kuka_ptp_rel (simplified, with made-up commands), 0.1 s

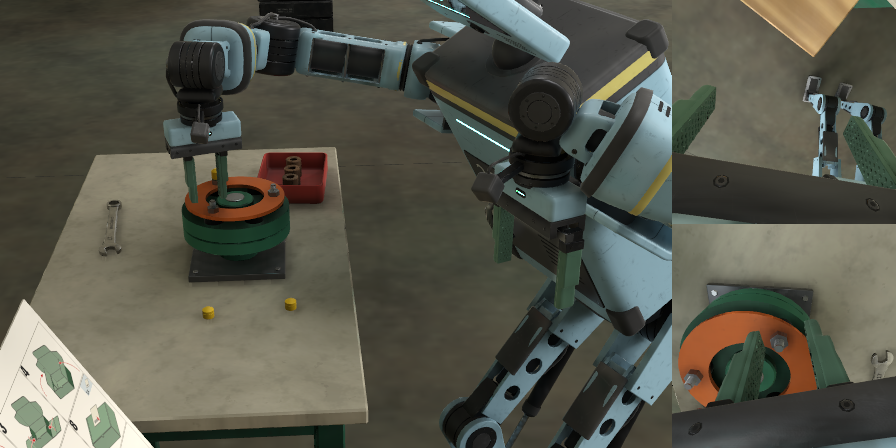R joints 130 33 -87 85 99 -100 -31, 563 -187 163, -1 -1 -100, 99 -11 -1, 36. L joints 154 78 -90 118 -66 115 -134, 362 393 250, 0 0 -100, 0 -100 0, 110. Torso joints 377. Base. Camera 993 1224 817, -38 -82 -44, -90 43 -2

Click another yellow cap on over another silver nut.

R: PTP_REL {A1 -0.49, A2 -2.91, A3 -0.55, A4 -2.62, A5 -0.58, A6 1.07, A7 -1.37}
L: PTP_REL {A1 0.29, A2 -0.17, A3 0.20, A4 -0.19, A5 0.21, A6 0.27, A7 0.09}
SET_torso({t1 -2.1})
